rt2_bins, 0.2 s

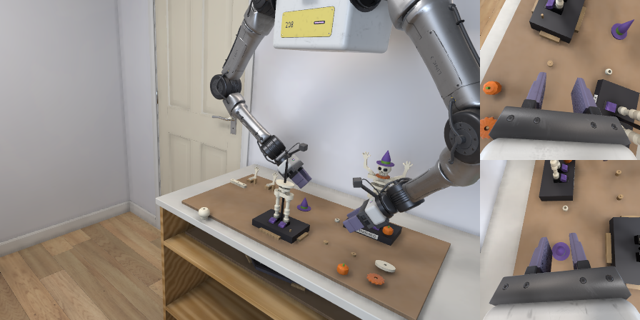R -62 -85 927, -39 68 -62, 87 50 0, 33. L -26 176 899, 35 -62 -70, -87 -49 0, 46. Base. Camera 724 729 1366, -50 -81 -32, -86 51 5

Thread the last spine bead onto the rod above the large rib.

0 128 128 128 128 128 128 167 128 128 128 128 128 128 131 116 164 112
